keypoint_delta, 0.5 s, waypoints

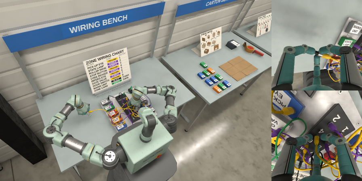R 94 1256 835, -7 100 3, -69 -2 -73, 27, tips 0 -22 147, 18 11 146, -19 11 146. L -285 1229 737, 22 96 15, 22 -19 96, 13, tips 0 16 131, 12 -6 131, -13 -7 132. Base. Camera 1332, 7 77 63, 100 -9 0

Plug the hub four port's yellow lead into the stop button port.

R500469500503501503497501496t500501500i503502501m499501500 L577477454564455535584455561t500490493i493505495m510511491 B500501500
